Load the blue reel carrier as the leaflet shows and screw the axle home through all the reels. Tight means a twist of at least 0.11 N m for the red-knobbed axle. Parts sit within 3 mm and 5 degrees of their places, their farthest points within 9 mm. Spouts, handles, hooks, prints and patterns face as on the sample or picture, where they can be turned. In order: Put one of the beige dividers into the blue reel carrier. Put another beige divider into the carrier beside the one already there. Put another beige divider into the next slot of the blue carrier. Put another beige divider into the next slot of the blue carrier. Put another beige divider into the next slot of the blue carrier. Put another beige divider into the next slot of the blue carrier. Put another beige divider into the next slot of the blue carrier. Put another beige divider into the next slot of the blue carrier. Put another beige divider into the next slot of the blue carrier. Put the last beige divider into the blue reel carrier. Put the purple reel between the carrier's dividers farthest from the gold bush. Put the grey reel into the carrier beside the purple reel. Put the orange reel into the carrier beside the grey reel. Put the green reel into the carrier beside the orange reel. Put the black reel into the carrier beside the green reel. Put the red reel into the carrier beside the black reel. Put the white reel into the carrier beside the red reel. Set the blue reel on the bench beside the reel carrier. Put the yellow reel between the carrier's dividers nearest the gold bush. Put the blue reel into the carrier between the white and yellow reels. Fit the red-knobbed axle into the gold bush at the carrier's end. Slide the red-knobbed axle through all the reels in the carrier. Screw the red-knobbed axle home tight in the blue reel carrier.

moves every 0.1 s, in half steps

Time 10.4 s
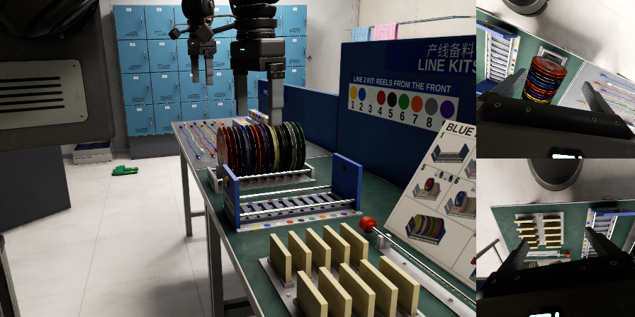C517 R509530407500600500458500591110e532428360 L474524534500600500458500591110e417427530

hold
R500496500 L500496500
R500484500e500484500 L500484500e500484500
R500468500e500468500 L500468500e500466500
R499452498e500454500 L499452498e500454500
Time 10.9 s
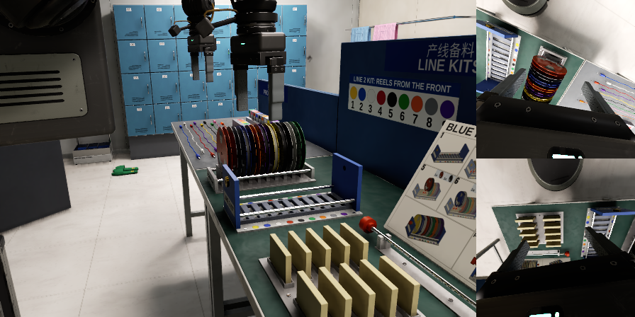C517 R509527407500600500458500591110e532425359 L474521534500600500458500591110e417424530

R499444498e497448497 L499442498e497448497
R499444498e496448495 L499444498e497450497
R500452500e499454498 L500452500e499454498
R500458500e501458502 L500458500e501458502
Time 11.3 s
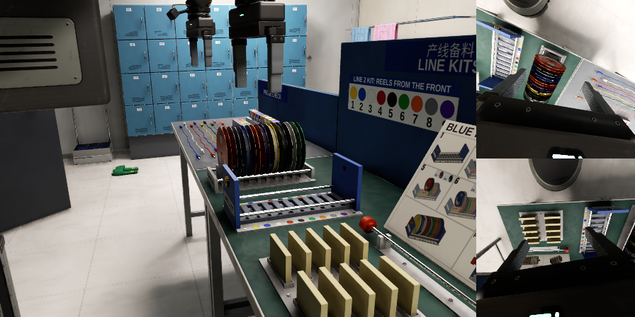C517 R508516407500600500458500591110e531415359 L474510533500600500458500591110e416414529

R501458502e501456502 L501458502e501456502
R500456500e500454500 L500456500e500454500
R500454500e500454500 L500456500e500456500
R499458498e501458502 L499458498e501458502
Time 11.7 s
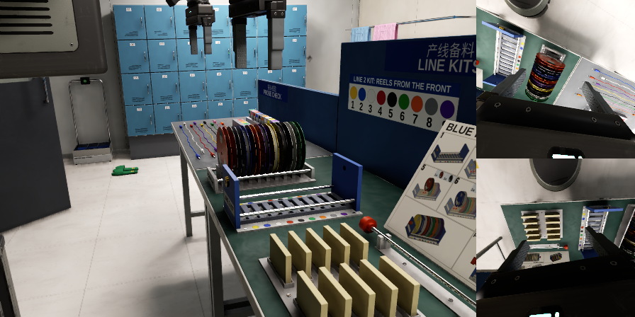C517 R509507407500600500458500591110e532406359 L474501534500600500458500591110e416405530

R499468498e505464506 L499468498e504462505
L500484500
hold
hold
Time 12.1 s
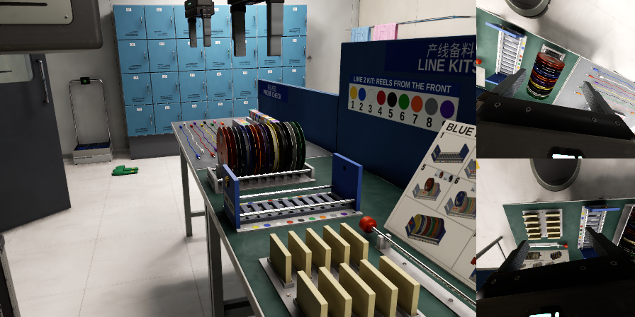C517 R508503407500600500458500591110e532401360 L474497533500600500458500591110e417400530

hold
hold
hold
hold
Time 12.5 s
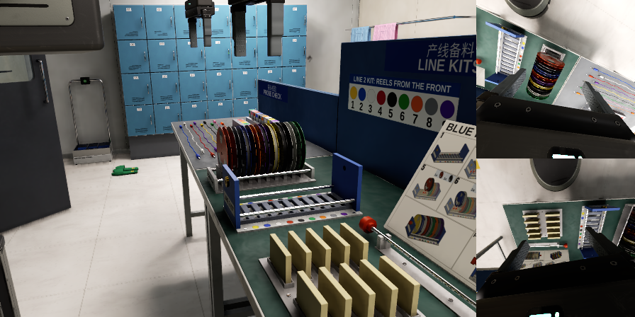C517 R508503407500600500458500591110e532401360 L474497534500600500458500591110e417400530

R503498500500502500500
R504500499500508500500
R506502498500514500500
R506504495501520502500
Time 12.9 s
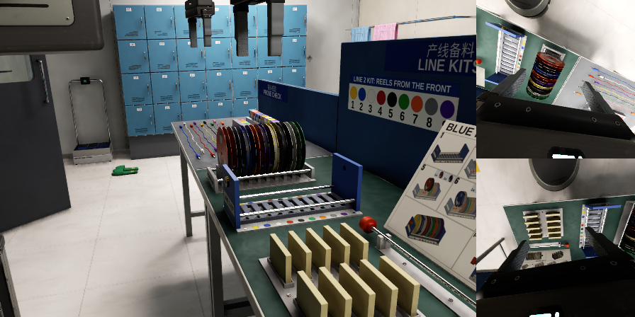C517 R509504407500600500462500593110e533401359 L474497534500600500458500591110e417400530

R509504495503528500500
R510504494503534500500 L500498497
R515504493503540500500
R516506491501546502500
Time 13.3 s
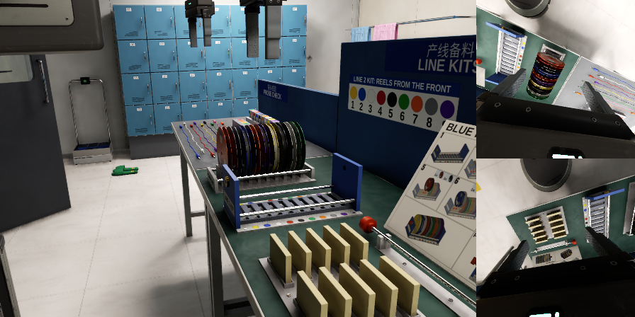C517 R511504406500600502484498599110e534403356 L474497534500600500458500591110e417400530

R518508490501552502500
R518510487503558503500
R521512485504562502500
R522512483503568503500
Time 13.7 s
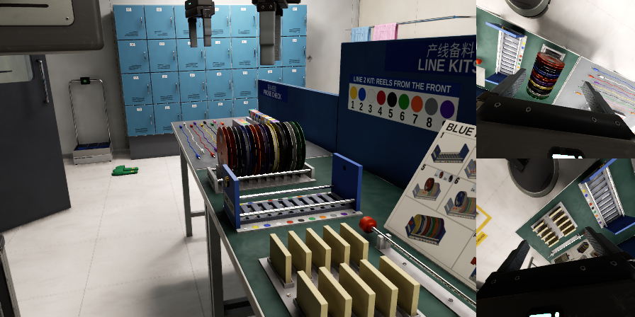C517 R515507404499600504523497597110e538406352 L474497534500600500458500591110e417400530

R524514482503572503500
R524516482503578503500
R524518479503580503500
R524518476501584504500
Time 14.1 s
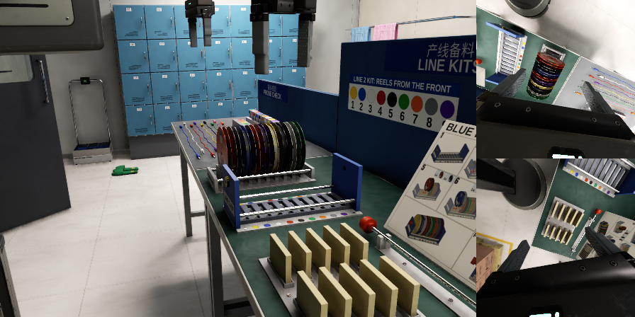C517 R520510400499600506569496572110e541411346 L474497534500600500458500591110e417400530

R526518472502588506500
R528520471502590506500
R525522468501592507500
R525524468500594506500
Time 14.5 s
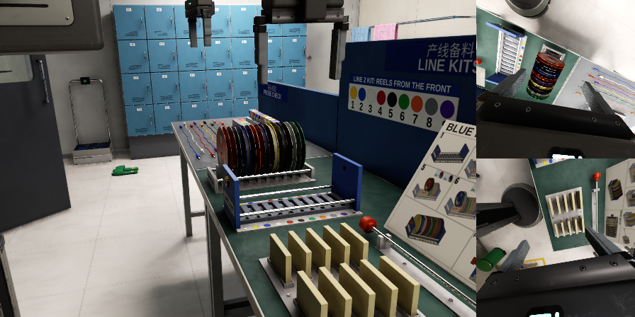C517 R525514394499600507598500518110e544416338 L474497533500600500458500591110e417400530

R524524466500598506500
R522526465500598506500
R521526460501598507500
R520528459501598507500
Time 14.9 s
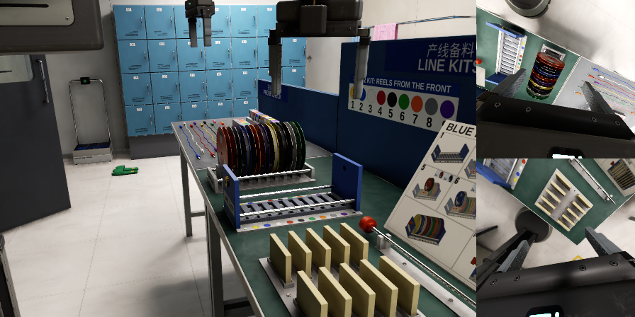C517 R530519387500600508588504452110e546422330 L474497534500600500458500591110e417400530

R519528457498598507500
R519528457498598507500
R516528457498596507500
R514526459497594505500
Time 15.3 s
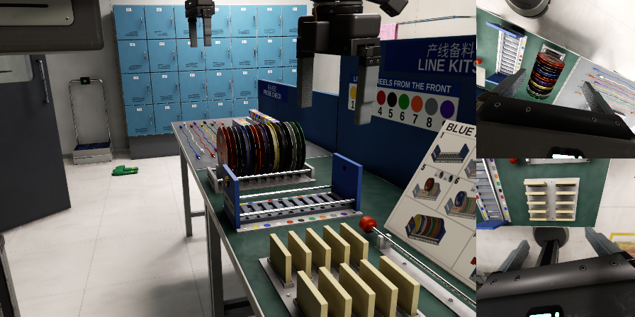C517 R534525379500600507538507408110e547428321 L474497533500600500458500591110e417400530

R510526457497590505500
R510526457498588504500
R507526457498586504500
R507526457497582503500
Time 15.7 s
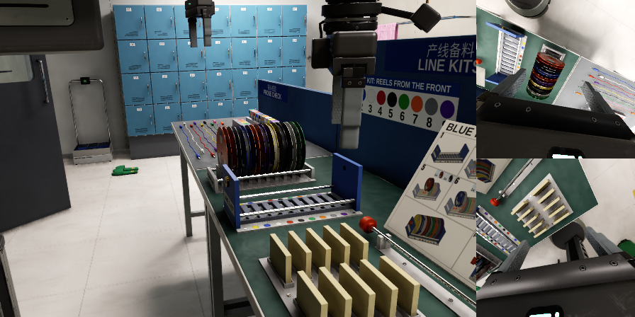C517 R536530370500600506477506403110e547434313 L474497534500600500458500591110e417400530

R507524459497578503500
R504522462495574504500
R503520463497568503500
R501520465497564503500
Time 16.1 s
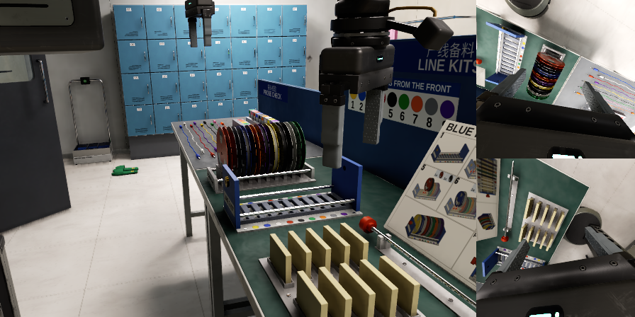C517 R537535362500600503432503427110e546438307 L474497534500600500458500591110e417400530

R500518466497558503500
R501516470498552501500
R499514474497546500500
R499512477497540500500
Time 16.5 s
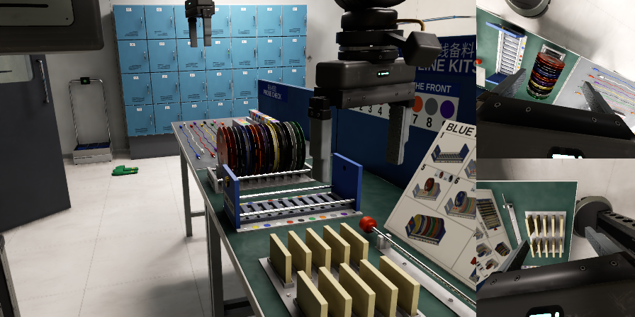C517 R537538356500600502410501457110e545441302 L474497533500600500458500591110e417400530

R499510480497534500500
R498508483498530501500
R498506489498522501500
R499504490500514500500
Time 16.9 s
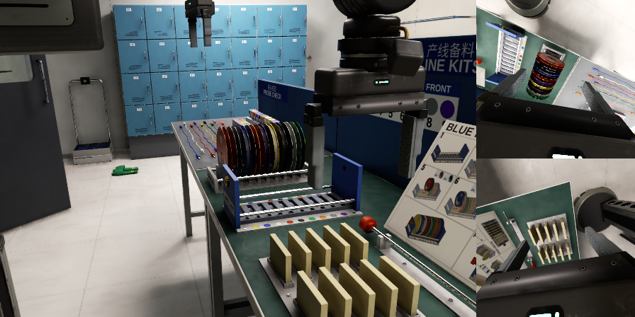C517 R537540353500600500403500477110e544443299 L474497534500600500458500591110e417400530

R500502494500508500500
hold
hold
hold
L498500501
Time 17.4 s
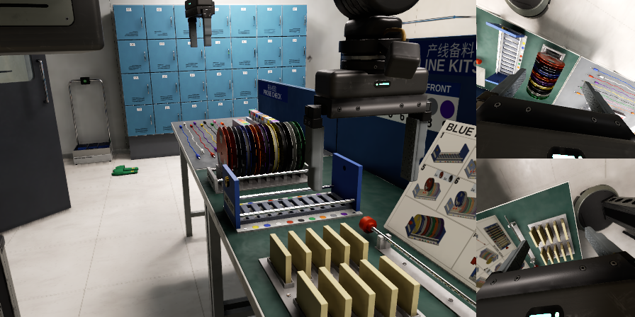C517 R537540352500600500402500481110e544443298 L474497534500600500458500591110e417400530

L497498503
L492496507500500497500
L488492513498502494500
L482490519496504493500
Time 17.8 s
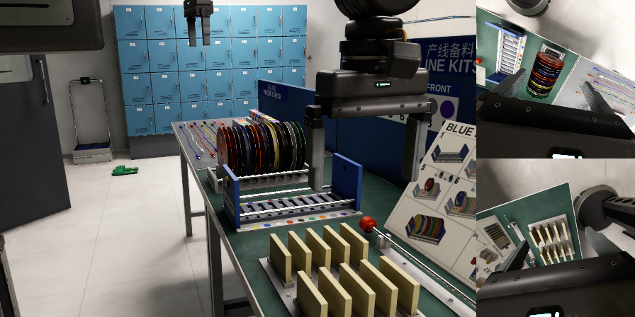C517 R537540352500600500402500481110e544443299 L473497535502600499458501591110e414400531

L477488522495504491500
L473490526496504490500e444506509
L470490526494506487500e437510510
L467490526493508485500
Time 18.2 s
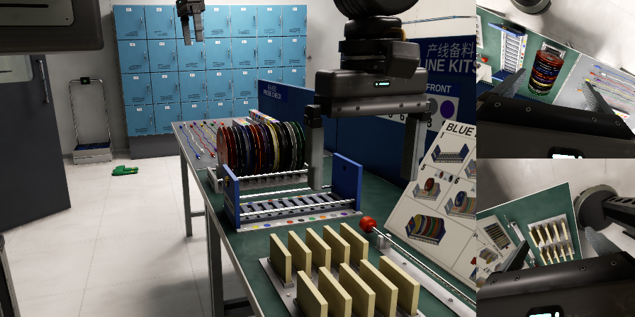C517 R537540352500600500402500481110e544443298 L468494540509600496462507592110e403402533

L464492523493510482500
L465500520493512480500
L466506516490514477500e414548514
L472512511488516474500e418556512
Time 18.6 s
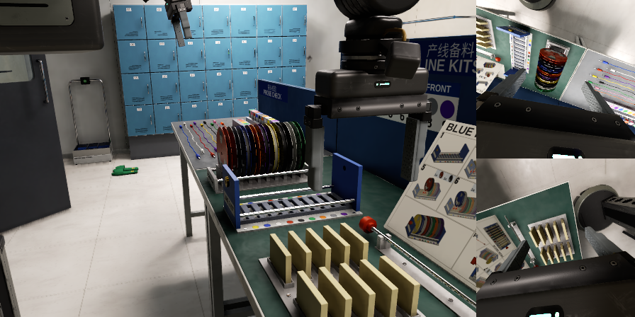C517 R537540352500600500402500481110e544443298 L461494544522597489471518594110e386410536

L480516501488520471500
L491522489488526468500
L503526479490530467500
L516530470490532464500
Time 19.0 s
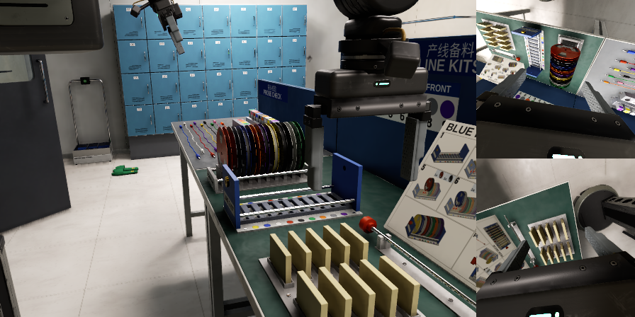C517 R537540352500600500402500481110e544443298 L458498542540588476493530595110e371426539

L528532462490534461500e471610515
L539538456489532462500e485614516
L543548455490528467500e505616515
L545560454490524477500e520604514
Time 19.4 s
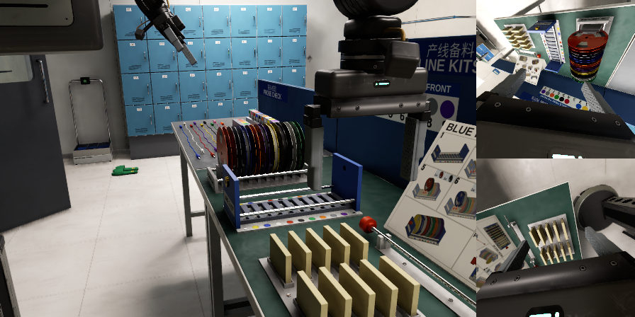C517 R537540352500600500402500481110e544443298 L465506534554574459522534591110e367448542

L551568448491524481500e540598516
L555570442490524485500e554590514
L563564432493528485500e564576510
L568556426497530487500e577562510
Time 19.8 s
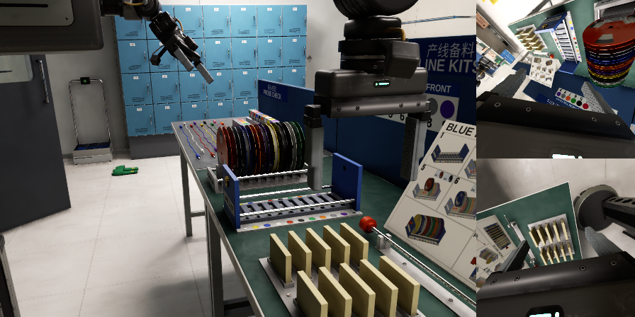C517 R537540352500600500402500481110e544443298 L476519523553564445542536583110e378466544

L568550420501534489500e589552508
L568542417504536489500e597540506
L564534418506538489500e602524505
L561530421511538491500e603510500
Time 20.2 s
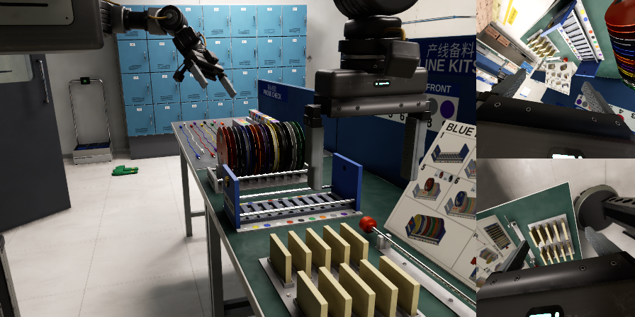C517 R537540352500600500402500481110e544443299 L490528507543561434564530570110e397475546

L554524427515538490500e602498499
L547520435518538490500e600486496
L542516445519536491500e597476493
L536512456522534494500e592466490
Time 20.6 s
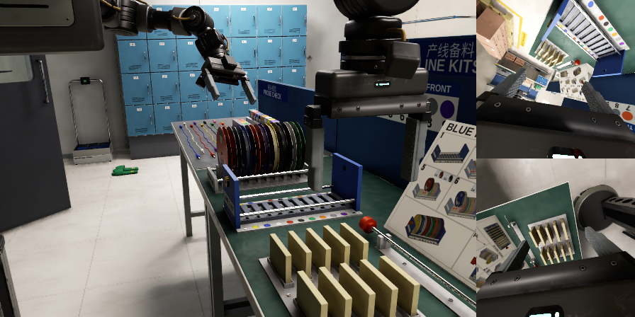C517 R537540352500600500402500481110e544443299 L500533493530567431582519554110e417473545

L531510465522532494500e585460488
L527508476524530495500e578456486
L522506486523528496500e568456484
L519504494523526496500e562454483
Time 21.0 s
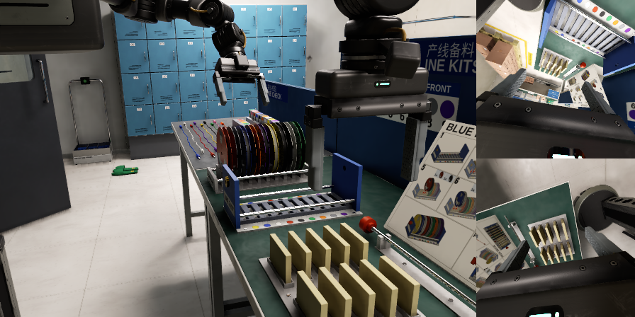C517 R537540352500600500402500481110e544443299 L506534488518576438593508537110e433465543

L516502500520522496500e551456485
L514498504520518496500e541458486
L511498506517516498500e536466487
L509498508514512498500e527468485
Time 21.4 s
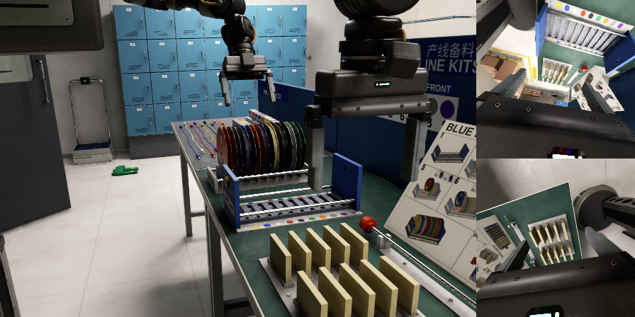C517 R537540352500600500402500481110e544444298 L509535488512583446597502526110e442456540

L507498508510510499500
L505498506507506499500
L501502504504504499500
hold
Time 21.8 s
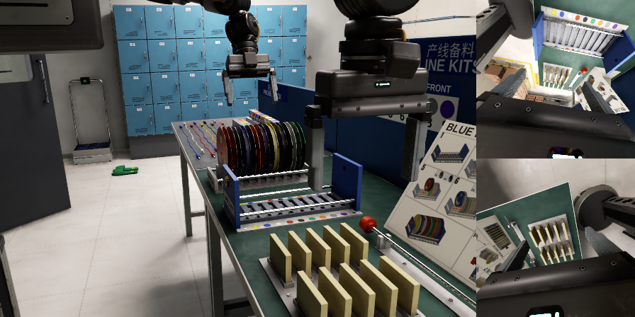C517 R537540352500600500402500481110e544443299 L510534490510586451598500519110e445453538

hold
hold
B500500501
B500500507
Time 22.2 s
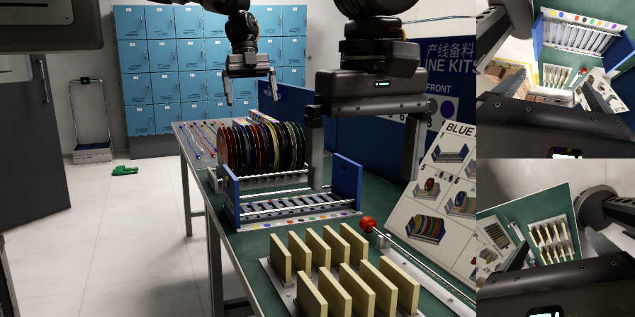C517 R537540352500600500402500481110e544443299 L510534490510587451598500519110e445453538

B500500517
B500500528
L497500503 B500500539
R498498504 B500500548
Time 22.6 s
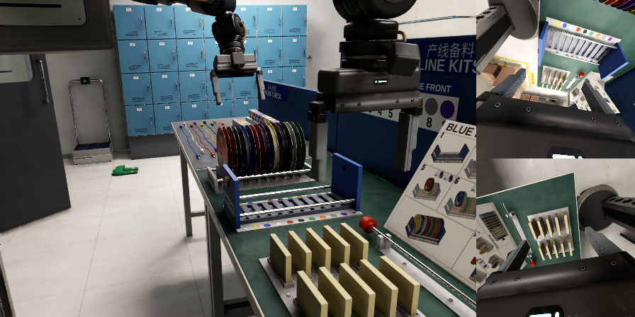C517 R540540363500600500404500472110e550443308 L500534498514587452596500528110e434453540

R498500504 L497500503 B500500556
L497500503 B500500564
R498500501 B500500570
B500500577
